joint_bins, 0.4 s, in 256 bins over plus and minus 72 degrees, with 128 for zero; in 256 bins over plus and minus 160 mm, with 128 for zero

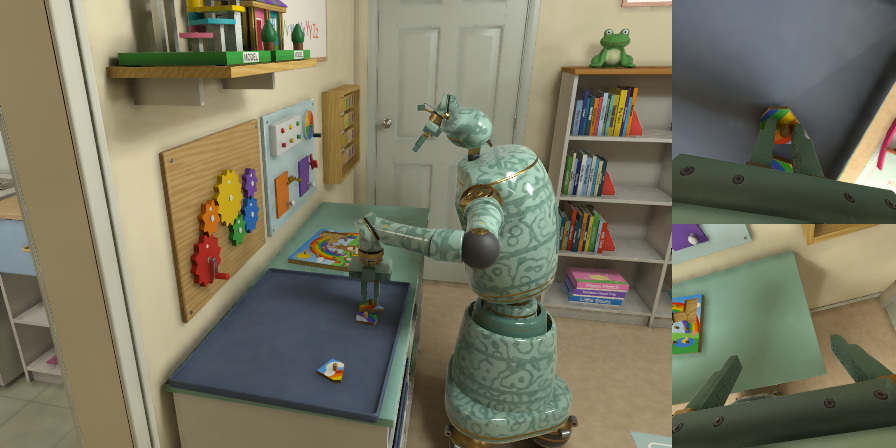R joints 100 95 -22 131 157 -132 88, 391 -397 298, 56 0 -83, 1 -100 0, 110. L joints 83 94 -65 120 124 -107 -27, 425 453 29, -1 1 -100, -100 -4 1, 20. Torso joints 128. Base. Camera 214 1615 686, 24 -91 -34, -97 -25 -1

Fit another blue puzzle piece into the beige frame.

128 128 128 128 128 128 128 255 129 128 130 128 131 125 131 1 128 128 128 128
